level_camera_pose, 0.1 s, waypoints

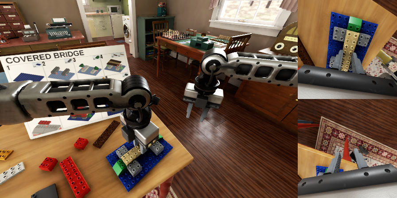R 174 334 323, -1 100 0, 92 0 -40, 38. L -28 361 218, 0 100 0, 67 0 -74, 25. Base. Camera 405, 0 62 79, 100 0 0
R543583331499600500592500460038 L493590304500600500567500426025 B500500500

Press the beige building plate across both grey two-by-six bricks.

R543583331500600500591500460038 L493590304500600500568500427000
